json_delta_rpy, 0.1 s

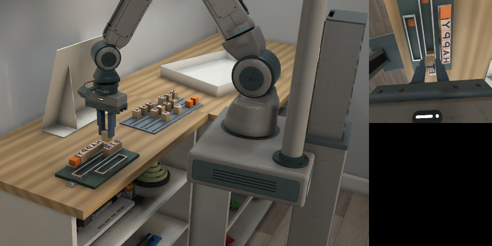R 442 131 894, 0 0 -100, 99 -13 0, 21. Base. Camera -175 1294 1505, 29 -87 -40, -94 -34 5

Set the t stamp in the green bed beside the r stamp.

{"arm": {"position": {"x": 0.4, "y": 4.4, "z": -7.0}, "grip": 0.12}}
